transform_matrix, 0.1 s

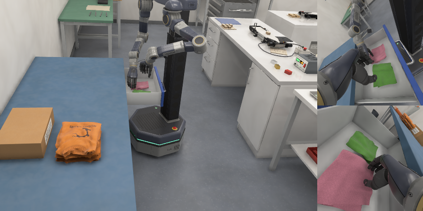R 271 58 678, 2 4 -100, 43 90 4, 37, tips 15 21 125, 21 73 125, 4 74 125, -13 74 122, -27 75 109. L 244 227 852, -1 -4 -100, 12 99 -4, 44, tips 15 -17 124, 21 -76 125, 4 -76 126, -13 -77 122, -27 -79 109. Base. Camera 1090 1897 1727, -43 -74 -52, -89 46 7
right matrix: -0.902 0.432 0.016 0.271 0.432 0.901 0.036 0.058 0.001 0.039 -0.999 0.678; gripper: 0.037; thumb: 0.015 0.021 0.125; index: 0.021 0.073 0.125; middle: 0.004 0.074 0.125; ring: -0.013 0.074 0.122; little: -0.027 0.075 0.109
left matrix: -0.992 0.122 -0.009 0.244 0.122 0.992 -0.037 0.227 0.004 -0.038 -0.999 0.852; gripper: 0.044; thumb: 0.015 -0.017 0.124; index: 0.021 -0.076 0.125; middle: 0.004 -0.076 0.126; ring: -0.013 -0.077 0.122; little: -0.027 -0.079 0.109
base: 0.000 0.000 0.000

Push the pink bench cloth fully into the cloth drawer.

right matrix: -0.902 0.432 0.016 0.272 0.432 0.901 0.036 0.058 0.001 0.039 -0.999 0.678; gripper: 0.041; thumb: 0.015 0.018 0.125; index: 0.021 0.076 0.125; middle: 0.004 0.076 0.125; ring: -0.013 0.076 0.122; little: -0.027 0.078 0.109
left index: 0.021 -0.076 0.126
